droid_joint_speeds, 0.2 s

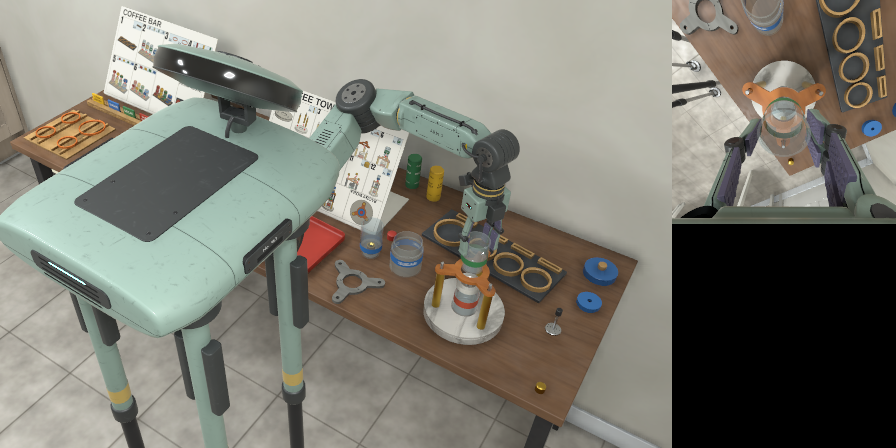R joints -4 113 75 106 -116 -97 14, 487 -363 234, 0 0 -100, 87 -50 0, 56. Torso joints 605. Base. Camera -608 -697 1253, 63 40 -66, 55 -83 2

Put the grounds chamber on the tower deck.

[0.00, -0.03, 0.03, 0.04, 0.04, 0.03, -0.02, 0.58, 0.000, 0.000, 0.000, 0.00]
